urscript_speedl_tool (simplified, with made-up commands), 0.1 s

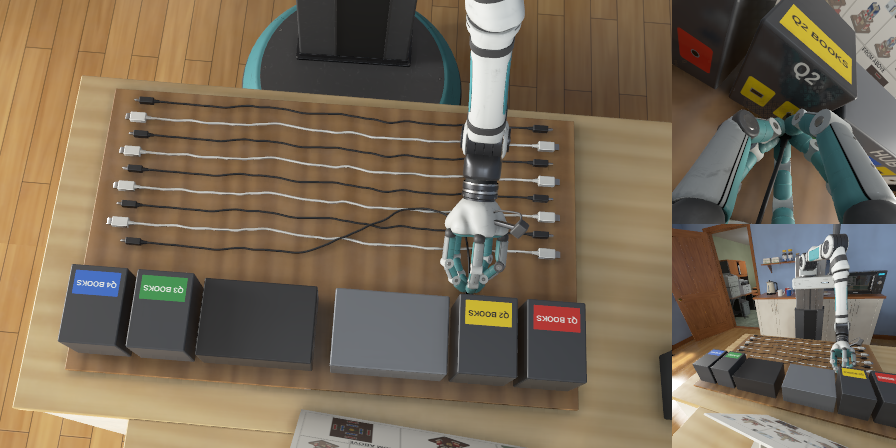R 233 1352 338, -7 49 -87, -94 27 22, 8, tips 0 -10 144, 11 -3 144, 7 11 145, -9 9 144, -12 -5 144. Base. Camera 1412, 0 95 31, 100 0 0

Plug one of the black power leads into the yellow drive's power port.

speedl(in_tool([0.004, 0.000, 0.012, 0.00, 0.00, 0.00]), a=5)
rq_move(223)
set_thumb([0.000, 0.000, 0.000])
set_index([0.000, 0.000, 0.000])
set_middle([0.000, 0.000, 0.000])
set_ring([0.000, 0.000, 0.000])
set_little([0.000, 0.000, 0.000])
set_base([0.000, 0.000, 0.00])
